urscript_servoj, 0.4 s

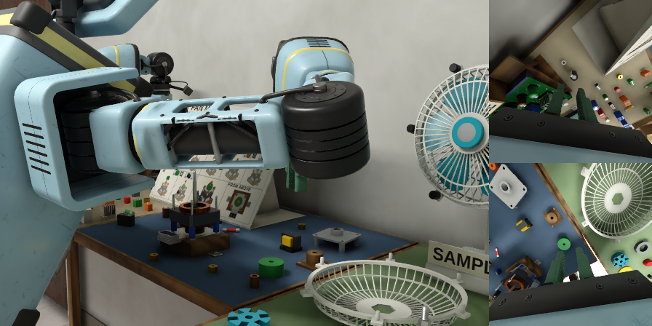R joints 130 71 -79 125 -77 104 -105, 399 -331 172, 0 -1 -100, -34 -94 1, 22. L joints 144 47 -114 61 -73 91 141, 615 443 165, 0 0 -100, -77 -64 0, 24. Torso joints 342. Base. Camera -301 -998 371, 65 74 -17, 76 -65 1
servoj([2.2739, 1.2433, -1.3802, 2.1792, -1.3367, 1.8197, -1.8264]) # right
rq_move(203) # right
servoj([2.5215, 0.8163, -1.9957, 1.0727, -1.2789, 1.5915, 2.4687]) # left
rq_move(198) # left
set_torso([0.342])
set_base([0.000, 0.000, 0.0000])

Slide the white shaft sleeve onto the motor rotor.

servoj([2.4469, 0.8246, -2.0037, 1.0835, -1.2928, 1.5098, 2.5800]) # left
set_base([0.000, 0.000, 0.0001])
